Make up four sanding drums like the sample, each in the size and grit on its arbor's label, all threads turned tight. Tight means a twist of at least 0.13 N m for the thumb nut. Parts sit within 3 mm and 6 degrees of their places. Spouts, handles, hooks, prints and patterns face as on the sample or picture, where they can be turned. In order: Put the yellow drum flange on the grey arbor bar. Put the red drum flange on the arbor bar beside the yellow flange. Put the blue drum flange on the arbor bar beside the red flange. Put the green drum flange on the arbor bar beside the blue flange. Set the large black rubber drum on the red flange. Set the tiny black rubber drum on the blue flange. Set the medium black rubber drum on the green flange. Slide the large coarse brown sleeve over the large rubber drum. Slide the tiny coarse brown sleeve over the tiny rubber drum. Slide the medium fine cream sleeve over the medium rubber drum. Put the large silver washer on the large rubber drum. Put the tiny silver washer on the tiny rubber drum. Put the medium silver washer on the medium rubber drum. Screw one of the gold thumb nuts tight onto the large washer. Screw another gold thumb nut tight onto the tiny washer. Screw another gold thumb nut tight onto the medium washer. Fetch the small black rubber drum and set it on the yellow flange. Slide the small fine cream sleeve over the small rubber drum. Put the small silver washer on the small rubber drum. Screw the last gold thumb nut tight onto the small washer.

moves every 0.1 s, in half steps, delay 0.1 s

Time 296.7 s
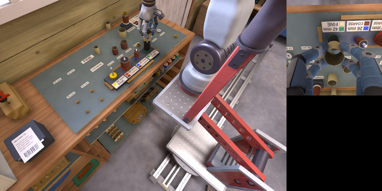C560 R507617416500600499434499425021t519481646i518518646m482519646r482481646e549485369

hold
R498500501
hold
hold
R500502500502500499500
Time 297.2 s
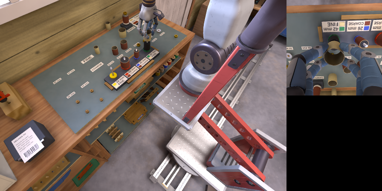C560 R507617417500600499434499425021t519481646i518518646m482519646r482481646e549485369

R500506500
R499508498
R500510500
R500512500
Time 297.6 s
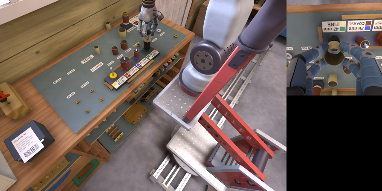C560 R507619417501600500434500425021t519481646i518518646m482519646r482481646e548485370

R500512500
R500512500
R500510500
R500512500
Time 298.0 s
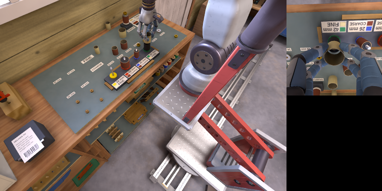C560 R507621417501600500434500425021t519481646i518518646m482519646r482481646e547486371

R500512500
R500512500
R502510499
R500508500
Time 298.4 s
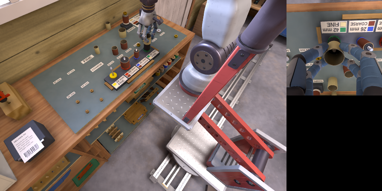C560 R507624417501600500434500425021t519481646i518518646m482519646r482481646e545487373

R500506500
hold
hold
R500514500
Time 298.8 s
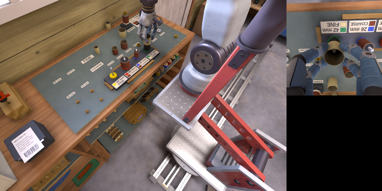C560 R507624417501600500434500425021t519481646i518518646m482519646r482481646e545487373

R500526500
R500536500
R502540499
R502540499i501483494m501482493r501517493
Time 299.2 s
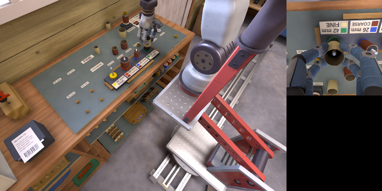C560 R507628417501600500434500425021t519482646i518518646m482519646r482481646e543488376

R502536499
R500530500
R500522500
R500516500
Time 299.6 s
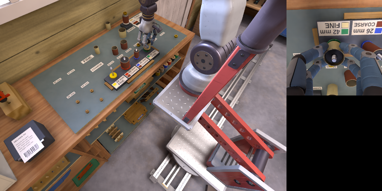C560 R507634417501600500434500425021t519482646i518518645m482519645r482481645e539490380

hold
Ri501484495m501483494r501517494
hold
Rt499514494i501480493m501479492r501521492
Rt499521490i501470486m501470485r501530485
Rt499522489i501469485m501469484r501531484
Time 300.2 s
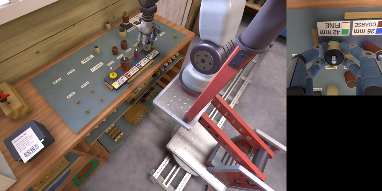C560 R507634417501600500434500425019t519482645i518518645m482518645r482482645e538491381

R502510499i501469485m501469484r501531484
R502514499i501469485m501469484r501531485
R500514500
hold
hold
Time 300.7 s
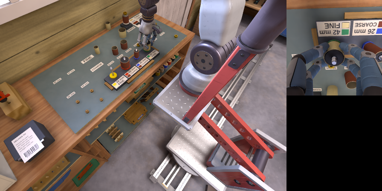C560 R507635417500600500434500425019t520483645i518518645m482518645r482482645e538491381

R500500500
hold
hold
Ri501469485m501469484r501531484
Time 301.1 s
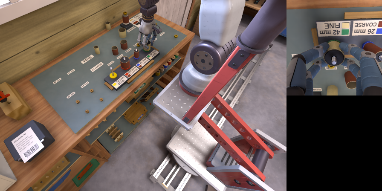C560 R507635417501600500434500425019t519483645i518518645m482518645r482482645e538491381

R500500500t498521490i501469485m501469484r501531484
Ri501469485m501469484r501531484
Ri501469485m501469484r501531484
Ri501469485m501469484r501531485
Rt499520491i501470486m501470485r501530486
Rt499510497i501485495m501485495r501515495
Rt500499500i500499500m500499500r500501500
Ri500501500m500501500r500499500
hold
Rt500500499m500500499
Rt500499500i500501500m500501500r500500499
Rt499495500i500505500m500505500r500495500
Rt499491501i500509500m500508501r500492501
Rt499490501i500510500m500509501r500491501
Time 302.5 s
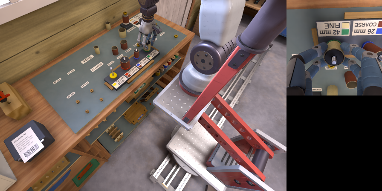C560 R507635417501600500434500425027t520479645i518522646m482522645r482478645e538491381

Rt499495501i500505500m500505501r500495501
Rt500499501
hold
Rt500501500r500501500
hold
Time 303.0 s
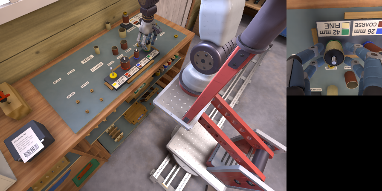C560 R507635417501600500434500425042t518471647i518530646m482529646r482471646e538491381

hold
R500490500
R500476500501502502500
R501452504501508502500
R502436514500518500500
R504436544500538500500
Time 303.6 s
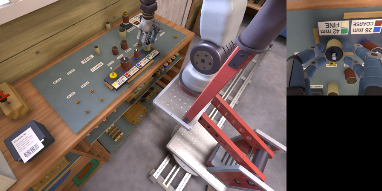C560 R507630417500600500432500427042t518471646i518530646m482529646r482471646e541489377

R507450576500556500500
R509476594499564498500
R509500600499564498500
R509520603500564500500
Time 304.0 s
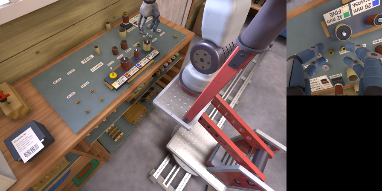C560 R508619431500600500411500455042t518471646i518530646m482529646r482471646e546488378

R510526602500564500500
R510532602502564499500
R510532599502564499500
R509534597501566502500
